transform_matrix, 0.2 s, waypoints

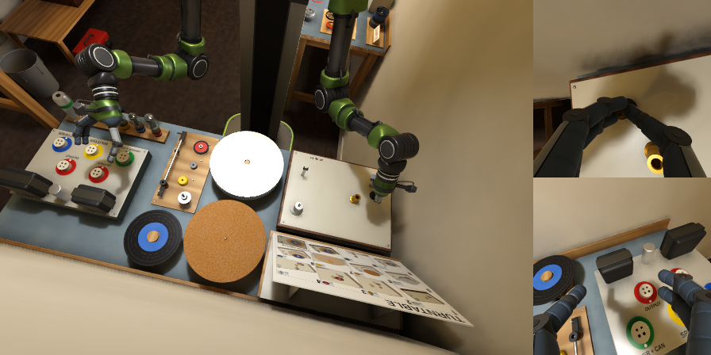R 589 -386 222, 72 -25 -64, -32 -95 0, 90, tips 0 -54 145, 12 53 146, -12 53 146. L 476 511 119, -16 39 -90, 93 -24 -27, 1, tips 0 11 146, 12 -3 145, -12 -11 147. Base. Camera 862 110 889, -41 0 -91, -19 98 9
right matrix: 0.609 -0.325 0.723 0.589 -0.206 -0.946 -0.251 -0.386 0.766 0.004 -0.643 0.222; gripper: 0.090; thumb: 0.000 -0.054 0.145; index: 0.012 0.053 0.146; middle: -0.012 0.053 0.146
left matrix: 0.320 0.933 -0.165 0.476 0.889 -0.235 0.393 0.511 0.328 -0.272 -0.905 0.119; gripper: 0.001; thumb: 0.000 0.011 0.146; index: 0.012 -0.003 0.145; middle: -0.012 -0.011 0.147
base: 0.000 0.000 0.000

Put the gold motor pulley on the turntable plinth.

right matrix: 0.609 -0.325 0.723 0.589 -0.207 -0.946 -0.250 -0.386 0.765 0.003 -0.644 0.223
left matrix: 0.324 0.929 -0.177 0.476 0.894 -0.239 0.380 0.512 0.310 -0.281 -0.908 0.117; gripper: 0.000; thumb: 0.000 0.008 0.145; index: 0.012 -0.002 0.146; middle: -0.012 -0.006 0.145
